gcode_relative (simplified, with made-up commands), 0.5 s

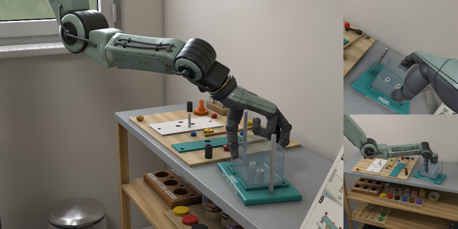R 531 -479 90, 11 -3 -99, 98 -14 12, 83, tips 19 5 149, 31 107 150, 8 108 150, -14 51 67. Camera 3 -1412 477, 31 91 -28, 94 -33 -1

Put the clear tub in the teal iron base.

G91 G1 X2.6 Y-3.2 Z-4.8 A1.4 B1.5 C0.2 S69.0
